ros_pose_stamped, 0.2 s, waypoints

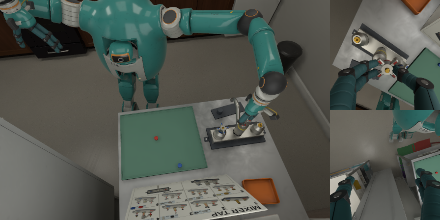R 289 -247 389, 0 0 -100, 0 100 0, 126, tips 0 -75 146, 12 74 147, -12 74 147. L 401 581 187, 1 0 -100, 72 -69 1, 28, tips 0 23 145, 12 -21 146, -12 -23 146. Base. Camera 795 306 877, -50 -7 -86, -13 99 -1
right_pose: {position: {x: 0.2887, y: -0.2470, z: 0.3890}, orientation: {x: 0.000, y: -1.000, z: -0.001, w: 0.000}}
right_gripper: {position: 0.1261}
right_thumb: {thumb_x: 0.0000, thumb_y: -0.0749, thumb_z: 0.1456}
right_index: {index_x: 0.0115, index_y: 0.0737, index_z: 0.1467}
right_middle: {middle_x: -0.0115, middle_y: 0.0737, middle_z: 0.1467}
left_pose: {position: {x: 0.4012, y: 0.5813, z: 0.1865}, orientation: {x: 0.919, y: 0.394, z: 0.005, w: 0.005}}
left_gripper: {position: 0.0277}
left_thumb: {thumb_x: 0.0000, thumb_y: 0.0226, thumb_z: 0.1449}
left_index: {index_x: 0.0115, index_y: -0.0213, index_z: 0.1461}
left_middle: {middle_x: -0.0115, middle_y: -0.0230, middle_z: 0.1459}
base: {forward: 0.0000, left: 0.0000, turn_left: 0.000}

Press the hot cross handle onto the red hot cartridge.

right_pose: {position: {x: 0.2888, y: -0.2469, z: 0.3888}, orientation: {x: 0.000, y: -1.000, z: -0.001, w: 0.000}}
left_pose: {position: {x: 0.3843, y: 0.6291, z: 0.1812}, orientation: {x: 0.897, y: 0.442, z: 0.006, w: 0.002}}
left_gripper: {position: 0.0130}
left_thumb: {thumb_x: 0.0000, thumb_y: 0.0087, thumb_z: 0.1400}
left_index: {index_x: 0.0115, index_y: -0.0104, index_z: 0.1430}
left_middle: {middle_x: -0.0115, middle_y: -0.0121, middle_z: 0.1430}
base: {forward: 0.0001, left: 0.0000, turn_left: 0.000}
